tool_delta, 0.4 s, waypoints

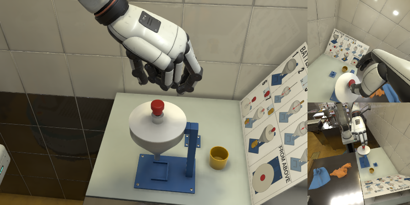R 15 429 544, 4 99 14, 97 -1 -22, 65, tips 21 23 177, 34 110 178, 9 110 178, -14 57 93, -30 55 85. Base. Camera 1621, -1 67 74, 100 1 0

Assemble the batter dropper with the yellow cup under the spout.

R523574483508528483501t500499500i500501500m500501500r500500500l500500500 B500500500
